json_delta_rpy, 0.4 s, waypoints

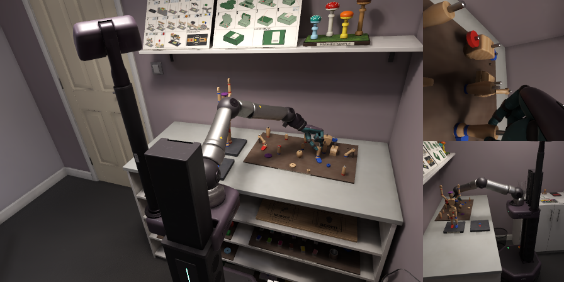R 639 -353 76, -41 -41 -81, 68 -73 3, 4, tips 12 34 123, 15 62 125, 7 45 62, -10 43 56, -22 41 51. Base. Camera -644 -398 859, 77 39 -50, 39 -91 -10

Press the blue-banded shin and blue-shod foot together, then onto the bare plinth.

{"arm": {"position": {"x": -2.0, "y": -0.3, "z": -4.7}, "rotation": {"roll": 0.7, "pitch": 0.5, "yaw": -0.1}, "grip": 0.00, "thumb": {"thumb_x": 8.2, "thumb_y": 35.7, "thumb_z": -18.2}, "index": {"index_x": 8.2, "index_y": -39.3, "index_z": -21.4}, "middle": {"middle_x": 0.0, "middle_y": 0.0, "middle_z": -0.1}, "ring": {"ring_x": -0.1, "ring_y": 0.6, "ring_z": -0.7}, "little": {"little_x": 0.4, "little_y": 0.0, "little_z": 0.0}}, "base": {"forward": -0.1, "left": 0.1, "turn_left": 0.0}}
